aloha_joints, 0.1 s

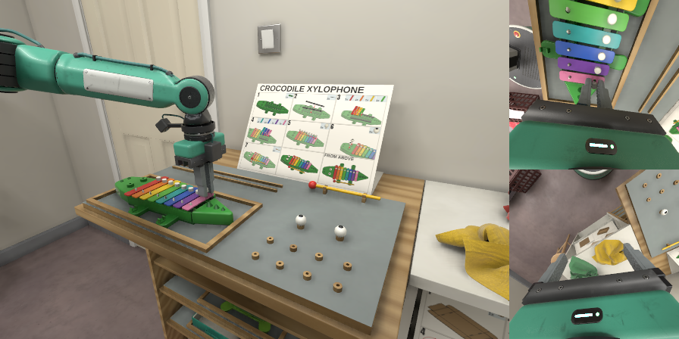R joints 102 37 -86 99 -79 99 -110, 576 -154 281, 0 0 -100, 10 100 0, 110. L joints 89 75 -101 117 84 -79 -31, 479 403 70, 1 0 -100, 96 29 1, 11. Torso joints 639. Base. Camera 197 -109 336, 60 71 -36, 76 -65 -4
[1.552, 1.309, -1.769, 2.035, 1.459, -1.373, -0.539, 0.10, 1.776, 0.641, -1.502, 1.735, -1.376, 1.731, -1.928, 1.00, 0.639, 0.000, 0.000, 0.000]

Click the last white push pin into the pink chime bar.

[1.538, 1.306, -1.779, 2.030, 1.450, -1.357, -0.539, 0.00, 1.777, 0.639, -1.501, 1.732, -1.375, 1.732, -1.928, 1.00, 0.638, 0.000, 0.000, 0.000]
